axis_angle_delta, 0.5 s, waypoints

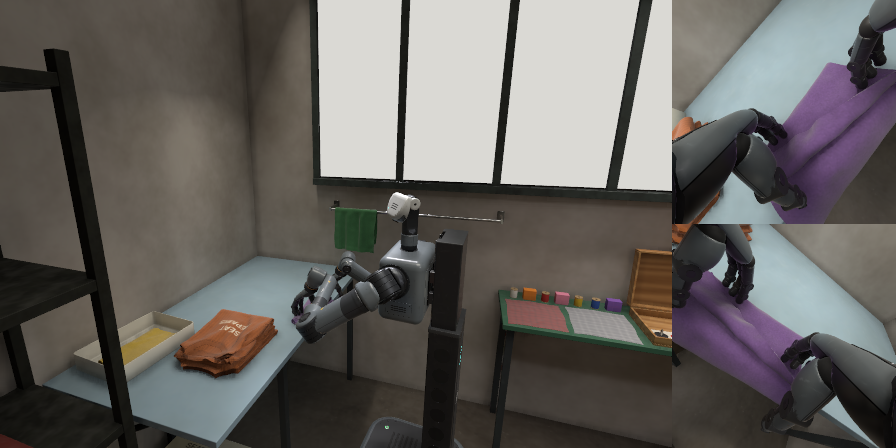R 475 -205 837, -15 3 -99, 99 8 -15, 80, tips 16 -2 124, 28 94 124, 6 95 125, -17 95 121. L 521 -30 833, -17 4 -99, -97 18 17, 79, tips 16 1 124, 28 -94 125, 6 -95 125, -17 -95 121. Base. Camera -263 1351 1680, 40 -88 -26, -91 -42 -1

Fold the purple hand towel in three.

right position: 0.0 0.0 0.0; thumb: 0.0 0.0 0.0; index: 0.0 0.0 0.0; middle: 0.0 0.0 0.0; ring: 0.0 0.0 0.0
left position: 2.2 -0.1 0.0; rotation: -0.15 0.03 -0.99 2.3; gripper: 8.0; thumb: 0.0 0.0 0.0; index: 0.0 0.0 0.0; middle: 0.0 0.0 0.0; ring: 0.0 0.0 0.0
base: 0.0 0.0 0.0
